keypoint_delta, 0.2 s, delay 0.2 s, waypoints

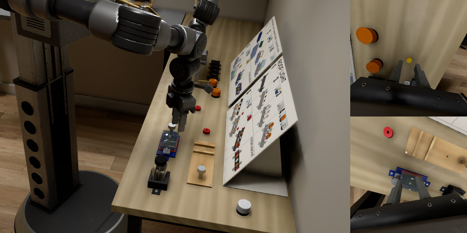R 75 692 1028, 0 100 0, 41 0 -91, 36. L 136 726 1443, 1 100 0, -99 1 14, 32. Base. Camera 773, 5 54 84, 100 -9 0

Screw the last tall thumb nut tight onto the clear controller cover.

R531500430467500465529500535 L501500500498500500498501499 B500500500
